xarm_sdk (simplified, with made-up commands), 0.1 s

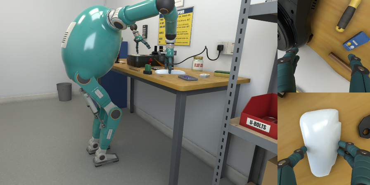R 380 -360 770, 0 0 -100, 49 87 0, 81, tips 0 -53 145, 12 45 146, -12 43 146. L 545 256 884, 37 -22 -90, -38 85 -36, 126, tips 0 75 146, 12 -74 147, -12 -74 147. Base. Camera -420 -1333 936, 49 83 -26, 87 -50 3
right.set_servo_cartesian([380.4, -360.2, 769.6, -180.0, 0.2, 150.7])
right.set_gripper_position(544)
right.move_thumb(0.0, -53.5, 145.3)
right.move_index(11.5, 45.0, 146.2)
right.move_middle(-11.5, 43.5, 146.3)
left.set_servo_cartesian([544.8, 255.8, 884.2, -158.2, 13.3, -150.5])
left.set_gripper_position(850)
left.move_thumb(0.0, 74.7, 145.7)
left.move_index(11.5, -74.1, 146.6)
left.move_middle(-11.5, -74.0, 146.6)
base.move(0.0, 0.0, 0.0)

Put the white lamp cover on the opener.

right.set_servo_cartesian([364.3, -359.1, 768.1, -180.0, 0.2, 134.3])
right.set_gripper_position(443)
right.move_thumb(0.0, -46.7, 145.6)
right.move_index(11.5, 39.1, 145.8)
right.move_middle(-11.5, 39.9, 146.0)
left.set_servo_cartesian([545.0, 255.8, 884.1, -158.2, 13.3, -150.5])
left.move_index(11.5, -73.6, 146.8)
left.move_middle(-11.5, -74.1, 146.6)
